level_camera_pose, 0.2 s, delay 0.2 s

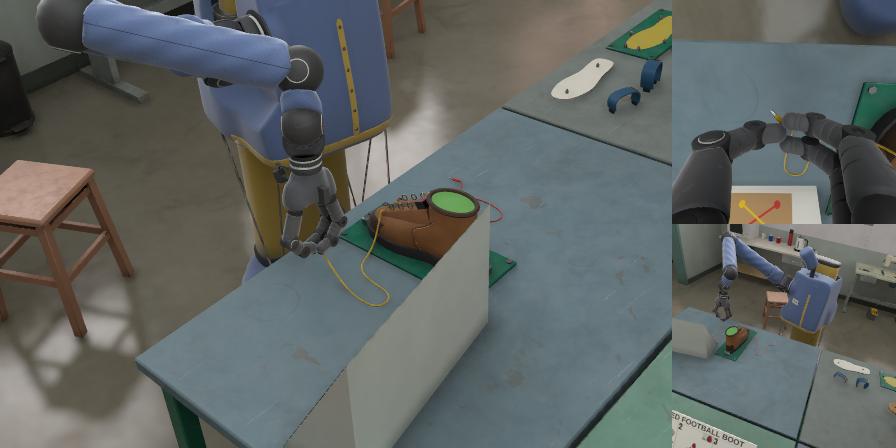R -135 1044 1340, -2 100 -10, 71 8 70, 0, tips 0 -8 159, 15 7 160, -15 5 159. Base. Camera 1911, -5 59 80, 100 9 0
R466761585498600490571508570000t500500500i500500500m500500500 B500500500

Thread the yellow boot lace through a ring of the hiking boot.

R473753587495598482516519597000t500503498i500496498m500499499
